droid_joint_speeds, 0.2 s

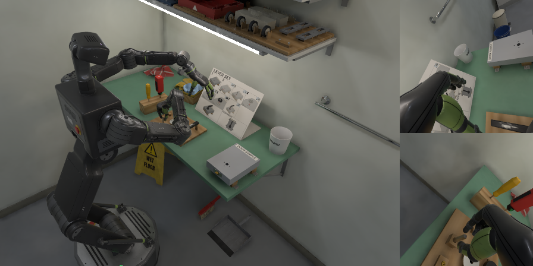R joints 60 6 -68 72 78 -67 -40, 469 111 84, 1 0 -100, -9 100 0, 10, tips 15 29 124, 15 64 126, 6 44 75, -10 40 66, -21 39 60. L joints 96 9 -87 62 95 -59 -2, 596 -70 279, 0 0 -100, -58 82 0, 96, tips 15 12 123, 21 -106 124, 4 -106 125, -13 -107 122, -28 -104 102. Torso joints 468. Base. Camera -356 -1098 1147, 53 57 -63, 75 -66 4

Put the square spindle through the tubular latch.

[-0.02, 0.00, -0.01, -0.02, -0.01, 0.02, -0.02, 0.90, 0.000, 0.000, 0.000, 0.000, 0.000, 0.000, 0.000, 0.000, 0.000, 0.000, 0.000, 0.000, 0.000, 0.000, 0.000, 0.00, 0.00, 0.00, 0.00, 0.00, 0.00, 0.00, 0.00, 0.000, 0.000, 0.000, 0.000, 0.000, 0.000, 0.000, 0.000, 0.000, 0.000, 0.000, 0.000, 0.000, 0.000, 0.000, 0.000, 0.000, 0.000, 0.00]
